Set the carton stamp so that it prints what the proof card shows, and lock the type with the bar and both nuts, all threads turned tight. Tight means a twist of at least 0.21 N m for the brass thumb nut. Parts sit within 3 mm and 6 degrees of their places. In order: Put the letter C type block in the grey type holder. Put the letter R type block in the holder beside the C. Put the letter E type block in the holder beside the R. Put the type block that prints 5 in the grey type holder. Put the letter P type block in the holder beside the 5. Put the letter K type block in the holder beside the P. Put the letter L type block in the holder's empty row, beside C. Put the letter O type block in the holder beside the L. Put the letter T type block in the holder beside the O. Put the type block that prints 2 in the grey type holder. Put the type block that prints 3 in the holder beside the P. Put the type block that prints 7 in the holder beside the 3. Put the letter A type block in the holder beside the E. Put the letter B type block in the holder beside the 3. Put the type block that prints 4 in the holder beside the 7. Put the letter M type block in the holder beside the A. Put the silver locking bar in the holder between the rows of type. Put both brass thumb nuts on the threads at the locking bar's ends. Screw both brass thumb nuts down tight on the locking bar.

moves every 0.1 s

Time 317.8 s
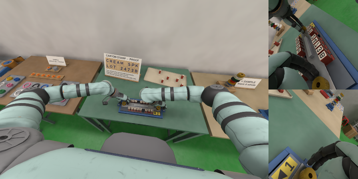C555 R543649316503600505599498487035t513515604i520563605m506564605e582579295 L482650324501600500400501496036t513485604i520437605m505436605e397582294 E508552

hold
hold
hold
R501499498
L502499498
hold
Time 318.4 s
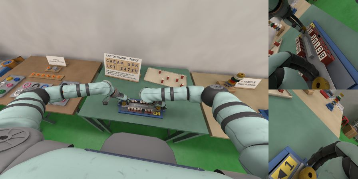C555 R543649316503600504599498487035t513515604i520563605m506564605e582579295 L482650324501600500400501496036t513485604i520437605m505436605e397583294 E508552

R501498499
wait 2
R501499497t500502500i500497500m500497500 Lt500498500i500503500m500503500
R501500495500501500500t500504500i500495500m500495500 L499499498500501500500t500495500i500505500m500505500
R501499496500503500500t500504500i500495500 L499499498500503500500i500505500m500505500
R500499498500505500500t500504500i500495500m500495500 L500499498500505500500t500496500i500506500m500505500
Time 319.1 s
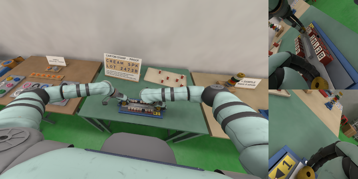C555 R544649315503600504599498484028t513518604i520559605m506560605e582579295 L482650324501600500400501498028t513481604i520441606m505441605e397583294 E508552

R500499499500508500500t500504500i500495500m500495500 L501499499500508500500t500496500i500506500m500505500
R500498499500513500500t500504500i500495500m500495500 L501499499500513500500t500501500i500506500m500505500
R501498499500523500500t500499500i500499500m500495500 L501498499501523501500i500502500m500505500
R501499499500534500500t501501500i500498500m500499500 L501498500501533501500t500496499i500503499m500502499
R500499500500543500500t502511498i499494498m499497498 L500499499500541500500t501487498i499507498m500505498
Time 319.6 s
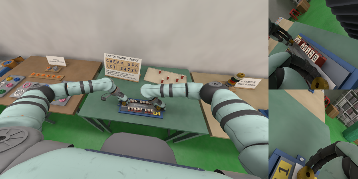C555 R543649315505600503587497450024t512519605i520556606m506555606e579576297 L482650324500600501406500533023t513481604i520445606m505446606e402583298 E508552

R499499500500550500500t502520495i499490497m499493497 L499499499499546500500t501482496i499510497m500507497
R500498500501553500500t503524492i498488496m499490496 L499498499500548500500t501485496
R501498500501553500500 L500498499501549500500
R501498499500553501500t509522493i498488496m500489496 L500498499501549501500t502485495i498512496m499508496
R501498499500553501500t514521493m500488495 L500498499500548501500t502482495i498513496m499509496
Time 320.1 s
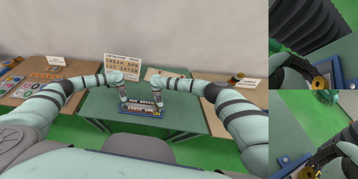C555 R543650315506600499517498401016t503525603i521553605m505554605e584575295 L482650324501600500459501591019t513477604i520445606m506446605e420582308 E508552

R502498500500554500500i497487496m500491496 L499498500500548501500t502480493i498514495m499510495
R503498500500553500500t511520493m499491496 L498498500501547501500m500509496
R505498500501545500500 L498498500501541501500
R506498499501534500500 L498498500501532501500t499480493
R506498498501519500500t513513497i498487496m500494498 L497498500501518501500t496481493
